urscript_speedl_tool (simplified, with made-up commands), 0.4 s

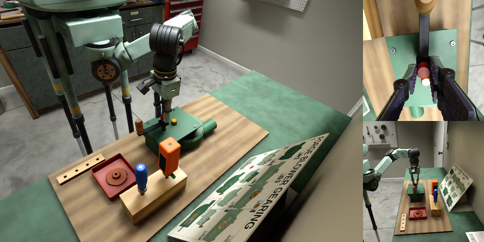R -23 445 511, 0 100 0, -58 0 81, 19. Camera 623, 5 68 73, 100 -8 0

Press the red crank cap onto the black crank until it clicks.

speedl(in_tool([0.002, -0.001, 0.038, 0.00, 0.00, 0.00]), a=5)
rq_move(253)
